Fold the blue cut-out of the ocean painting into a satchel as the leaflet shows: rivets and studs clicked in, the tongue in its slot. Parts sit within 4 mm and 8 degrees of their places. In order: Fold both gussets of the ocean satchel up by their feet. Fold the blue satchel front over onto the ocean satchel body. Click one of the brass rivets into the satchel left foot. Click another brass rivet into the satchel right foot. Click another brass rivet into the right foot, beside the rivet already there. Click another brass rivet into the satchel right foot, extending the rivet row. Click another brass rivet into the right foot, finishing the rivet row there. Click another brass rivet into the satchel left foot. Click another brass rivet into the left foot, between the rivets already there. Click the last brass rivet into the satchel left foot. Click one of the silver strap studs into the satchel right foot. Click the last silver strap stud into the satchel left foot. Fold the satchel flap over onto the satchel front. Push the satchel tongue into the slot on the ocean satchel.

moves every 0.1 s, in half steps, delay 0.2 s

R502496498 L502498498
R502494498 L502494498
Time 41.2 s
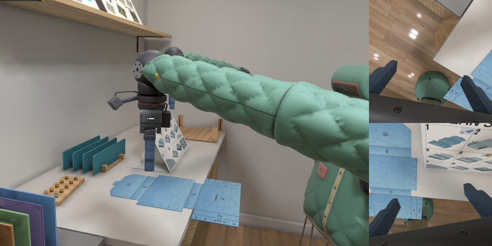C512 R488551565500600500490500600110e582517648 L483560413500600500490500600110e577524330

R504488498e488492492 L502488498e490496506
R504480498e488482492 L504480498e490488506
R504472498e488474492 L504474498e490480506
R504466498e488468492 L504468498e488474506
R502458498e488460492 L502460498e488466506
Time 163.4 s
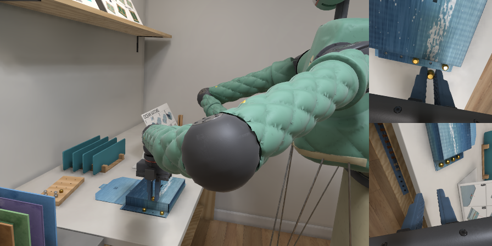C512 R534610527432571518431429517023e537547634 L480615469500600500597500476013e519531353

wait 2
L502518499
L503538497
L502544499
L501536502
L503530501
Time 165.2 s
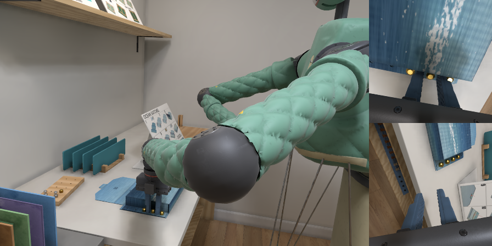C512 R534610527432571518431429517023e537547634 L480627468500600500597500476023e519536354

L487476505
L475494507
L483510506
L495516504
L503514501
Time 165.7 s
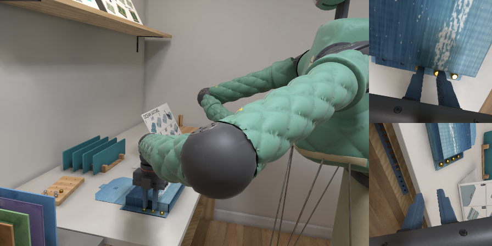C512 R534610527432571518431429517023e537547634 L476624469500600500597500476023e518536355

L503518501
L503522501
L503526501
hold
hold
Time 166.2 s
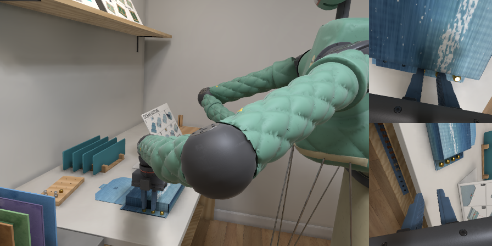C512 R534609527431571518431429517023e537547634 L476625469500600500597500476022e518536356

L502504499e495498504
L501480497
L501448497
L496424501
L460432512
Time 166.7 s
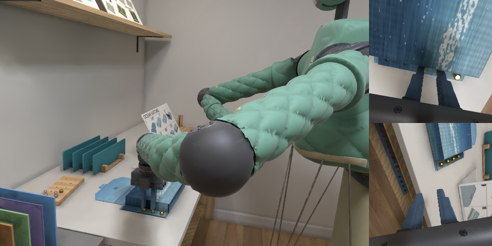C512 R533610527432571518431430517023e537547634 L476621469500600500597500476023e518533354

L419458524
L396484530e451498559
L384496532e449500566
L385502529e452506570
L385500529e452510576
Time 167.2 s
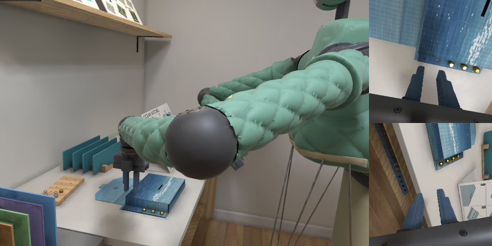C512 R534610527432571518431429517023e537547634 L454611474501600500597499476023e509530364

L392500529e455510577
L390500530e455510583
L385500529e454510592
L387500529e456510598
L386502531e457510608
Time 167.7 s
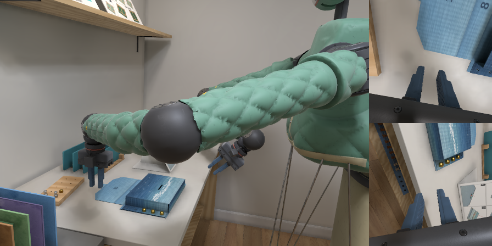C512 R534609527432571518431429517023e537547634 L422612482501600500597499476023e497531384

L390502530e461510613
L407498524e468510604
L428498519e475508591
L462498511
hold
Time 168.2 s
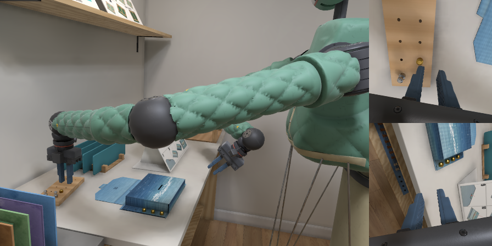C512 R534610527432571518431429517023e536547634 L394613489501600500597499476023e488532407

hold
hold
L501516502
L499534503501500502500
L501542504
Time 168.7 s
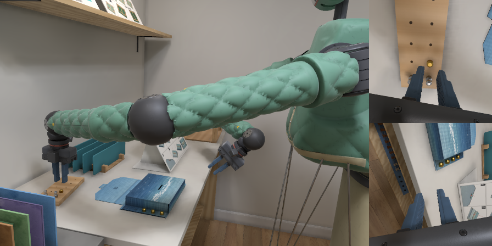C512 R534609527432571518431429517023e536547634 L393615490500600500597500476023e488532409

L503536503
L503522501
L502510499500500500477
hold
hold
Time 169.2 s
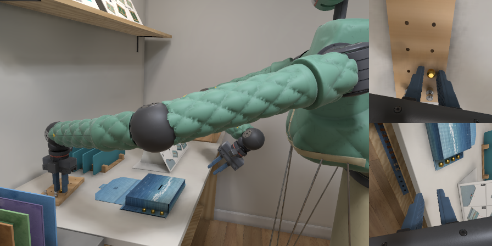C512 R534610527432571518431429517023e536547634 L392624490500600500597500476023e489537411

hold
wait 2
L503494501
L503488501
L504474501
L504448501
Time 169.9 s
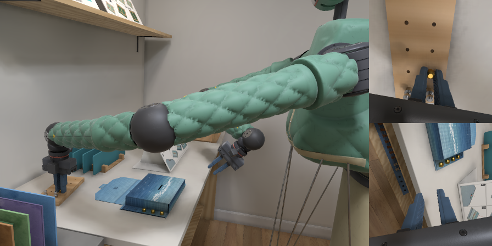C512 R534610527432571518431429517023e536547634 L393623490500600500597500476013e489537411

L512430498e493472498
L550438491e506476462
L588460480e519490432
L609488473e527504425
L619504471e533510425
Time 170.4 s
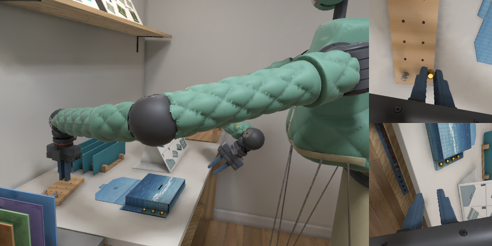C512 R534610527432571518431429517023e536547634 L402610488499600500597501476013e491530398

L620512473e534514433
L624512474e536510432
L624512474
L622512474
L622512472
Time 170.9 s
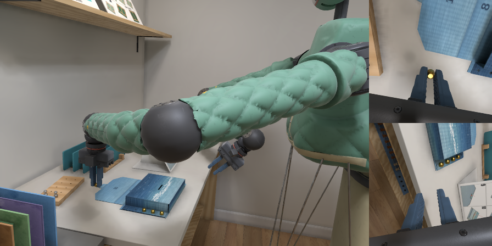C512 R534610527432571518431429517023e537547634 L435612480499600500597501476013e502531375

L620512473e537506449
L602510477
L579506483
L547504490
hold
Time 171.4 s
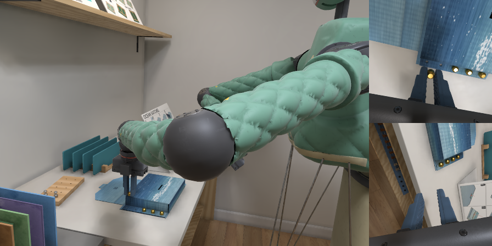C512 R534609527432571518431429517023e537547634 L463615473499600500597501476013e513532360

hold
hold
L501516497
L501536496
L501544497
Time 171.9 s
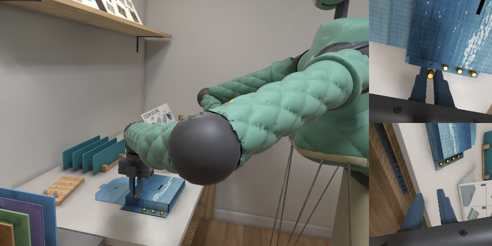C512 R534610527432571518431429517023e537547634 L465617472500600500597500476013e513532359

L503538501
L503530501498500501500
L503520501
hold
L503502501
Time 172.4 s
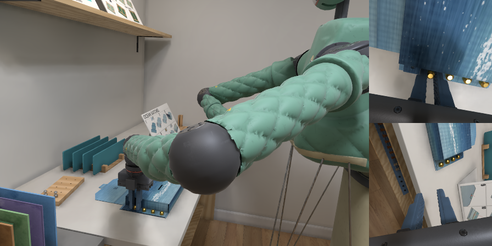C512 R534610527432571518431429517023e537547634 L464627472500600500597500476013e514537361

hold
hold
L503498501
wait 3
L503496501
hold
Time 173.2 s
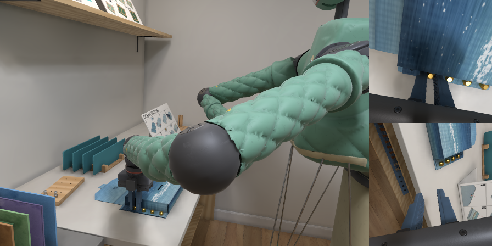C512 R534610527432571518431429517023e537547634 L464627472500600500597500476013e514537361

hold
hold
L503496501500500500510
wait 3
L503494501
L503482501
L507472502
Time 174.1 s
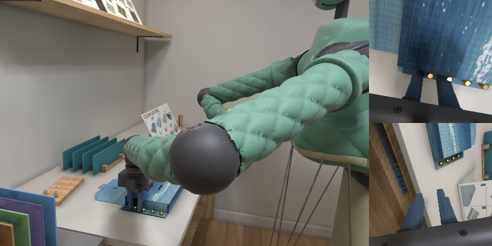C512 R534610527432571518431429517023e537547634 L464627472500600500597500476023e514537361

L519482500
L528498496
L522510497
L508516499
L500516500
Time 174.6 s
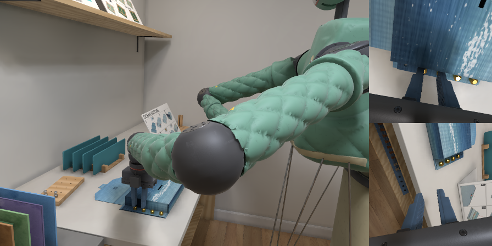C512 R534609527432571518431429517023e537547634 L469624471500600500597500476023e515536359

L502522499
L502524499
L502528499
hold
hold
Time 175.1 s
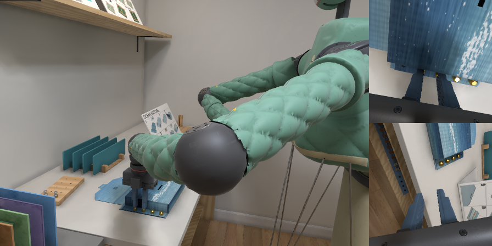C512 R534610527432571518431429517023e537547634 L468625471500600500597500476023e515537359

L501506497
L501482496
L501448497
L494424502e490466497
L458432508
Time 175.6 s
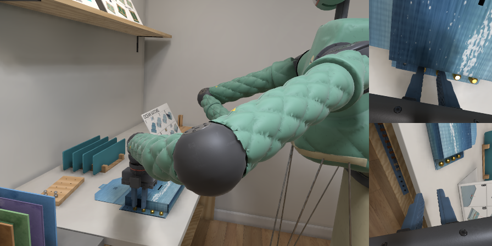C512 R533610527432571518431430517023e537547634 L468621471500600500597500476023e515535358

L418456514
L391482517
L383498515
L380502514e454504569
L380500514e454502573
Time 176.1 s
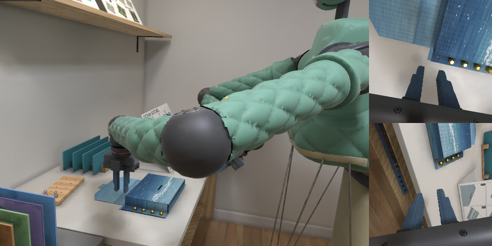C512 R534610527432571518431429517023e537547634 L446612474501600500597499476023e508531366

L383498515e455506579
L387498516e456508585
L381498516e456510594
L384502515e457514602
L384502515e460510609
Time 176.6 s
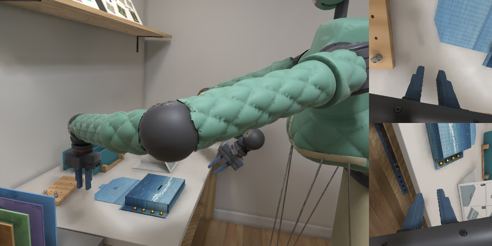C512 R534610527432571518431429517023e537547634 L412612477501600500597499476023e496531386

L384500515e458506623
L403500513e465506618
L427498510
L461496505
hold
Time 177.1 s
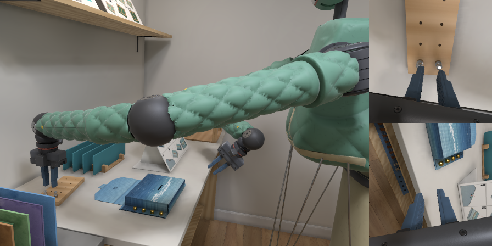C512 R534610527432571518431429517023e537547634 L384613481501600500597499476023e488532411

hold
hold
L501518504
L499536504501500502500
L501542504
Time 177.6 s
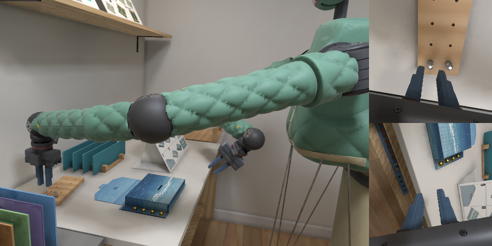C512 R534609527432571518431429517023e537547634 L383615481500600500597500476023e487532413

L503534501
L503522503
L504510501500500500477
hold
hold
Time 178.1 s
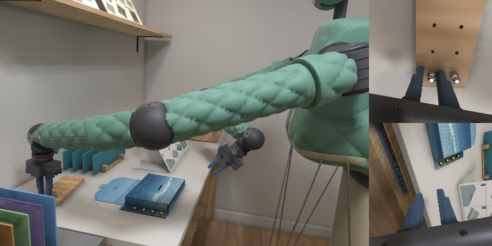C512 R534610527432571518431429517023e536547634 L382624481500600500597500476023e488537415

hold
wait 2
L503494501
L503486501
L503474501
L504448501e492480513
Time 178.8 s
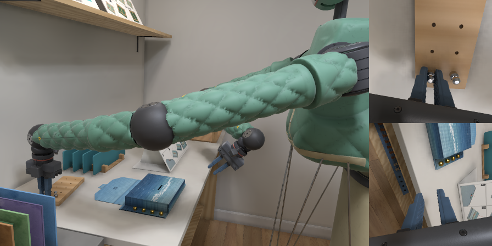C512 R534610527432571518431429517023e537547634 L382624481500600500597500476013e488537415

L513426506e491470503
L546434529e498480488
L584460551e505496477
L605486565e507512483
L608500566e507518491
